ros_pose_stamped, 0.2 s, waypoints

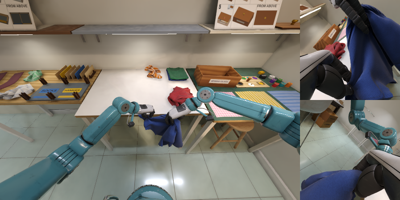R 439 -117 863, -3 18 -98, -14 97 18, 0, tips -4 50 117, 19 33 118, 7 53 128. L 512 -4 817, 8 -15 -99, -44 88 -17, 0, tips 2 -38 123, 20 -44 123, 7 -55 127. Base. Head -1 46. Camera 159 0 1339, 70 -1 -72, -2 -100 0
right_pose: {position: {x: 0.4394, y: -0.1173, z: 0.8631}, orientation: {x: 0.071, y: -0.993, z: -0.090, w: 0.008}}
right_gripper: {position: 0.0000}
right_thumb: {thumb_x: -0.0038, thumb_y: 0.0501, thumb_z: 0.1172}
right_index: {index_x: 0.0190, index_y: 0.0330, index_z: 0.1179}
right_middle: {middle_x: 0.0071, middle_y: 0.0525, middle_z: 0.1279}
left_pose: {position: {x: 0.5124, y: -0.0041, z: 0.8167}, orientation: {x: -0.230, y: 0.969, z: -0.082, w: 0.020}}
left_gripper: {position: 0.0000}
left_thumb: {thumb_x: 0.0020, thumb_y: -0.0385, thumb_z: 0.1227}
left_index: {index_x: 0.0203, index_y: -0.0435, index_z: 0.1231}
left_middle: {middle_x: 0.0070, middle_y: -0.0546, middle_z: 0.1267}
base: {forward: 0.0000, left: 0.0000, turn_left: 0.000}
head: {pan: -0.017, tilt: 0.800}

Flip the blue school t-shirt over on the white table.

right_pose: {position: {x: 0.4384, y: -0.1212, z: 0.8651}, orientation: {x: 0.070, y: -0.994, z: -0.089, w: 0.007}}
right_thumb: {thumb_x: 0.0170, thumb_y: 0.0674, thumb_z: 0.1107}
right_index: {index_x: 0.0179, index_y: 0.0289, index_z: 0.1148}
right_middle: {middle_x: 0.0048, middle_y: 0.0365, middle_z: 0.1191}
left_pose: {position: {x: 0.5114, y: -0.0054, z: 0.8177}, orientation: {x: -0.226, y: 0.970, z: -0.085, w: 0.020}}
left_thumb: {thumb_x: 0.0183, thumb_y: -0.0693, thumb_z: 0.1094}
left_index: {index_x: 0.0188, index_y: -0.0276, index_z: 0.1140}
left_middle: {middle_x: 0.0053, middle_y: -0.0407, middle_z: 0.1194}
base: {forward: -0.0001, left: -0.0001, turn_left: 0.000}
